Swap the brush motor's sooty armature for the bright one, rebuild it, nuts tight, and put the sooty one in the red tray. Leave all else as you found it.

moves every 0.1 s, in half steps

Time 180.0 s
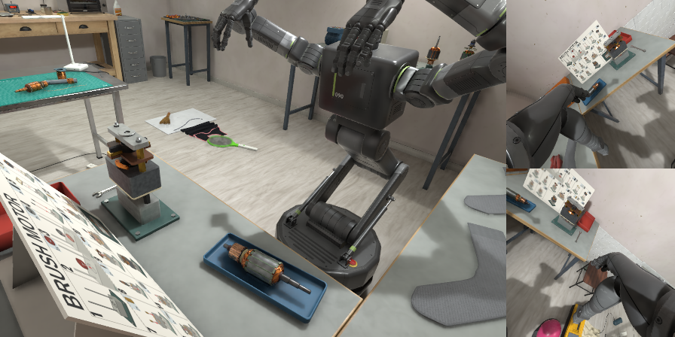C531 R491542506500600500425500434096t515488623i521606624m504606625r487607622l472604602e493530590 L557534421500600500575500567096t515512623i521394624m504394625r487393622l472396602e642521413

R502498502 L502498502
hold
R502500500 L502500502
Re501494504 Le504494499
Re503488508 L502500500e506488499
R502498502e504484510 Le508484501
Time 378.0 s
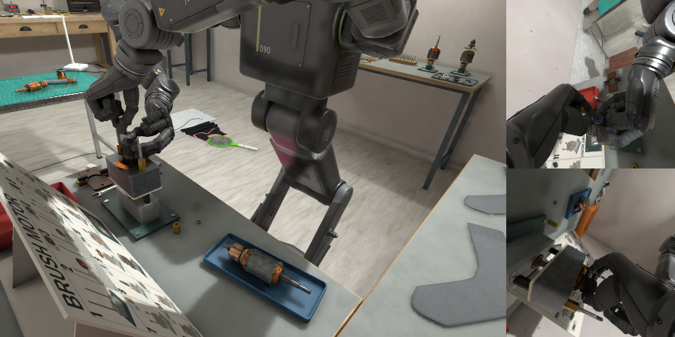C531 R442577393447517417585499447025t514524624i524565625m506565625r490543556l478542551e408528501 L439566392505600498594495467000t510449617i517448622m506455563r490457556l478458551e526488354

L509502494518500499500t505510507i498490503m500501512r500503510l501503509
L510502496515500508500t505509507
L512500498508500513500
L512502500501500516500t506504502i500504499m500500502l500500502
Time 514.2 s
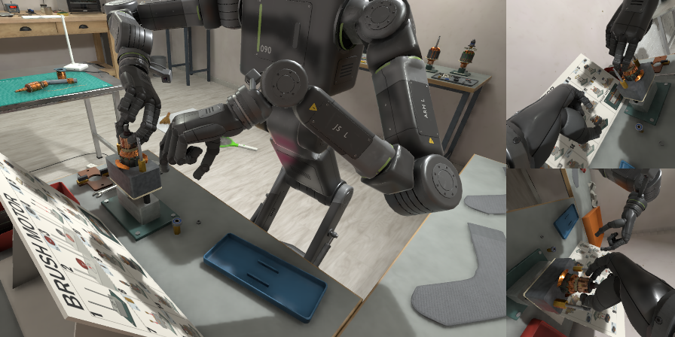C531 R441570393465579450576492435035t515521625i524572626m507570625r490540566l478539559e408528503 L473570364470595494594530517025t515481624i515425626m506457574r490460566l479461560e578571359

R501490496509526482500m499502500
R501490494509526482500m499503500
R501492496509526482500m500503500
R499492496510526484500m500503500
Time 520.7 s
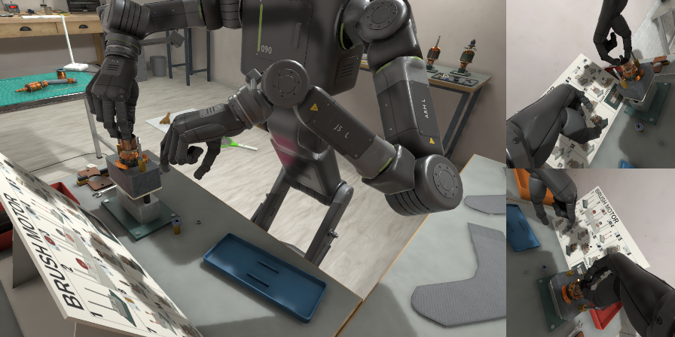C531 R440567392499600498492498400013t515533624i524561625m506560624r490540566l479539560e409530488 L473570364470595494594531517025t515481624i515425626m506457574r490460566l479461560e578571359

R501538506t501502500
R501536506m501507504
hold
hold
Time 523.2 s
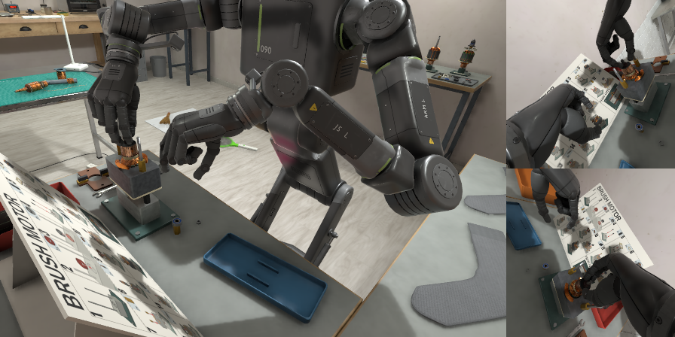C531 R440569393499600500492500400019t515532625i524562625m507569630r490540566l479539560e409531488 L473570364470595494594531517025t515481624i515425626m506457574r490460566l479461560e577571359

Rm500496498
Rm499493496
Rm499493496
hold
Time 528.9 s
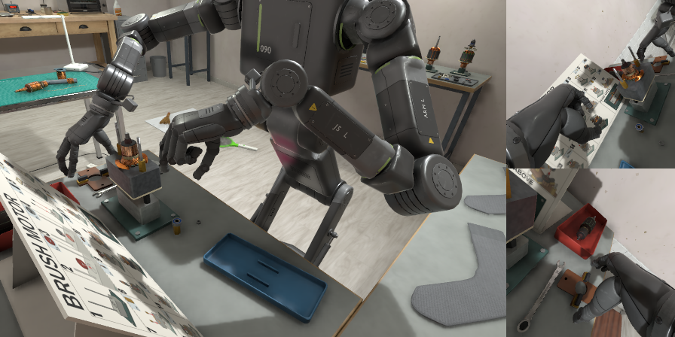C531 R402608424501600500430501429096t515488623i521604625m504607625r487606621l472605602e414540518 L473570364470595494594530517025t515481624i515425626m506457574r490460566l479461560e578571359

hold
hold
R502498500
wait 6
R502498498
hold
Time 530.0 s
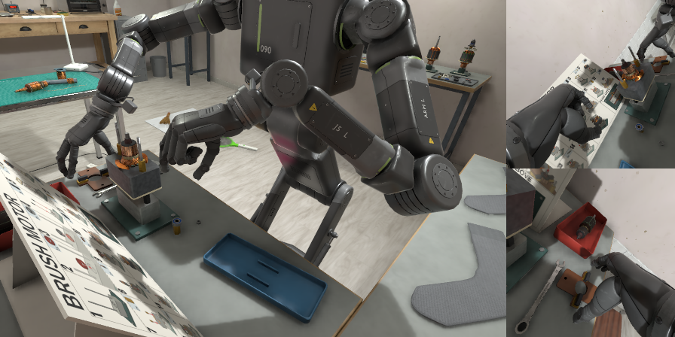C531 R401609424500600500430500429096t515488623i521604625m504607625r487606621l472605602e414541518 L473570364470595494594530517025t515481624i515425626m506457574r490460566l479461560e578571359

hold
hold
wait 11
R500508502
R500520502e499502496
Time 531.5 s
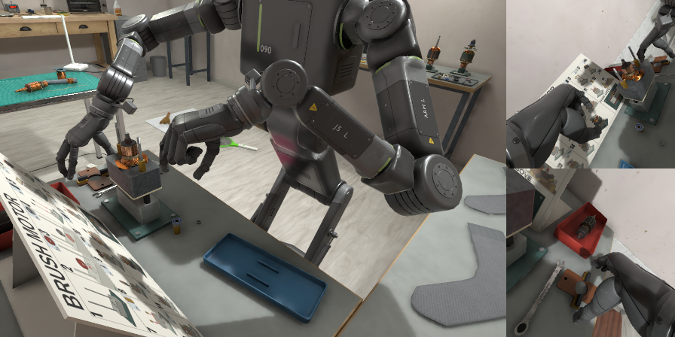C531 R401610424500600500430501429096t515488623i521604625m504607625r487606621l472605602e414541518 L473570364470595494594530517025t515481624i515425626m506457574r490460566l479461560e578571359

R502530500
R502528500
R502522500
R502516500
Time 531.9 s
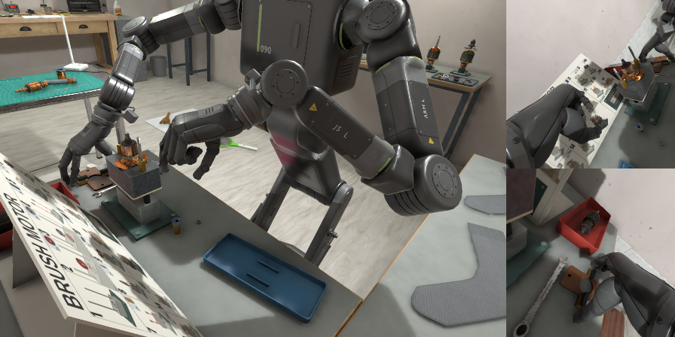C531 R401615424501600500430501429096t515488623i521604625m504607625r487606621l472605602e414542517 L473570364470595494594530517025t515481624i515425626m506457574r490460566l479461560e578571359

R502508500
hold
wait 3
Rt500511501i500495500m500494500r500494500l500497502
Ri500490500m500489500r500489500l500492504
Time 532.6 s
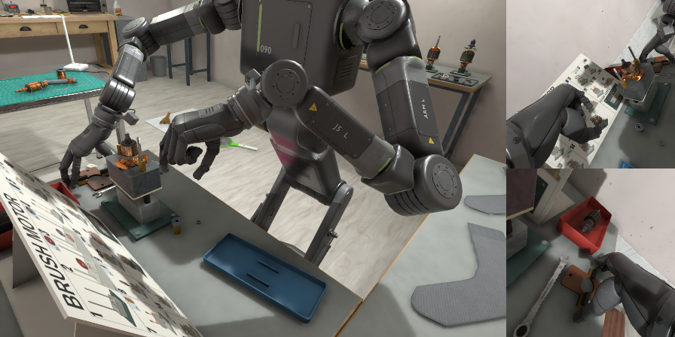C531 R401616424500600500430500429096t515490623i521602625m504606625r487605621l472604602e414543517 L473570364470595494594530517025t515481624i515425626m506457574r490460566l479461560e578571359

Rt500509501i500490500m500487500r500488500l500491504
Rt500504501i500493499m500494501r500495500l500492504
Rt500502501i500506500m500494501r500495500
Rt500510501i500499500m500499500r500496500l500497502
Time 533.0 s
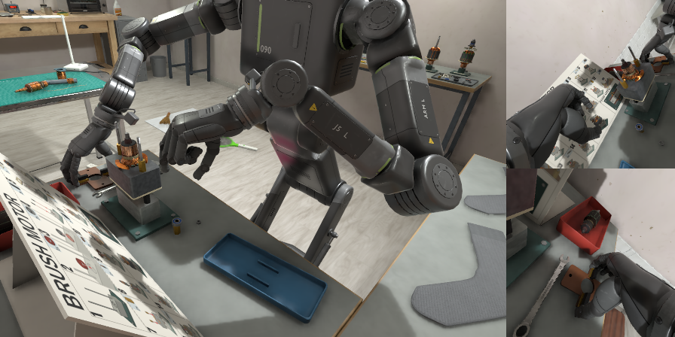C531 R401616424500600500430500429085t515496624i521596626m504596625r487594621l472594607e414543517 L473570364470595494594530517025t515481624i515425626m506457574r490460566l479461560e578571359

Rt501517501i500493501m500497500
Rt501522501i500487501m500495500
Ri500490501m500492500
Rt500519500
Ri499489501
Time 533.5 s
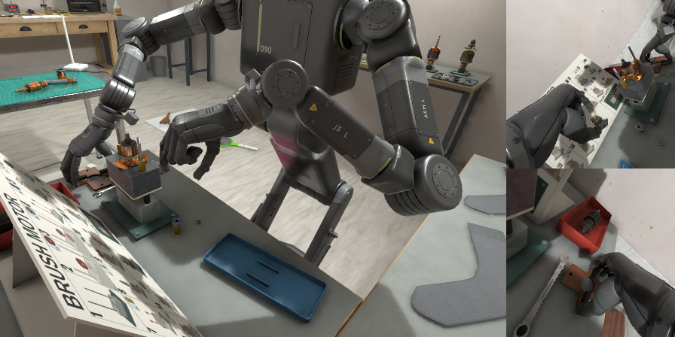C531 R401616424500600500430500429082t515500625i521597626m504597625r487591621l472592608e414543517 L473570364470595494594530517025t515481624i515425626m506457574r490460566l479461560e578571359

hold
hold
R500486500
R500470500
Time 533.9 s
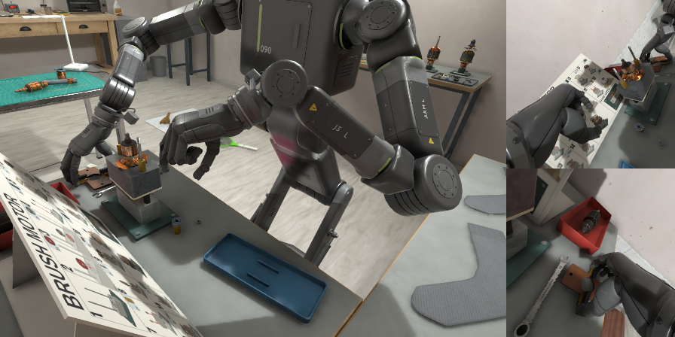C531 R401615424500600500430500429082t515500624i521596625m504597625r487591621l472592608e414543517 L473570364470595494594530517025t515481624i515425626m506457574r490460566l479461560e578571359

R500444500
R500420500
R500398500
R498384502
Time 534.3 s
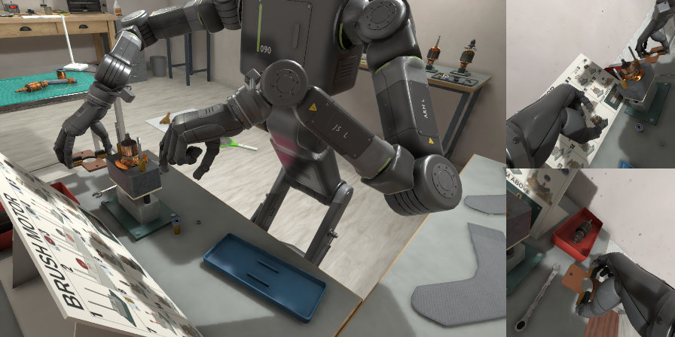C531 R401599424500600500430500429082t515500624i521596625m504597625r487591621l472592608e413538519 L473570364470595494594530517025t515481624i515425626m506457574r490460566l479461560e578571359

R500378502e491452509
R500378502e491450509
R500376502
R500376502
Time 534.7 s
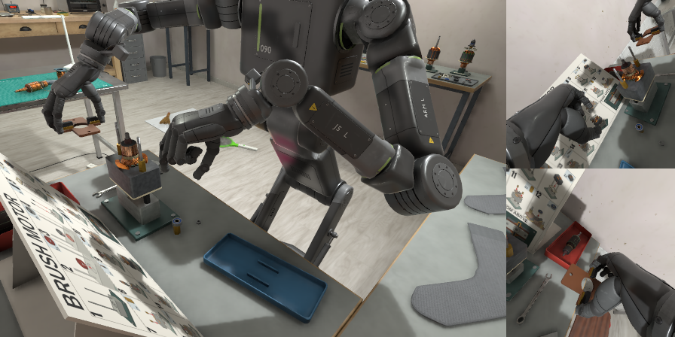C531 R401576424500600500430500429082t515500624i521596625m504597625r487591621l472592608e412528521 L473570364470595494594530517025t515481624i515425626m506457574r490460566l479461560e578571360

R511382492
R527392479
R556424455
R579456435e480490412
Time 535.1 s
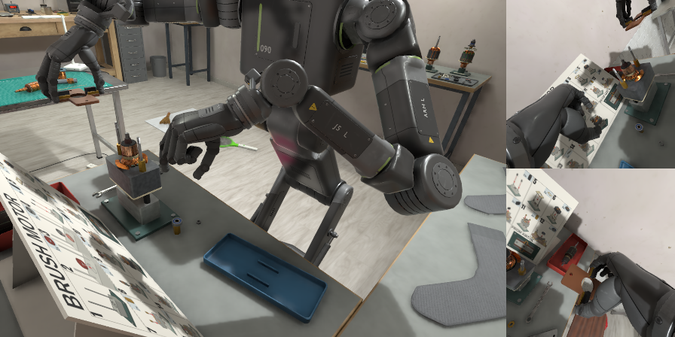C531 R407558419500600500430500429082t515500624i521596625m504597625r487591621l472592608e409523515 L473570364470595494594530517025t515481624i515425626m506457574r490460566l479461560e578571360

R593482422
R595490422
R597494422
R595496424t499518500i500489501m501492500
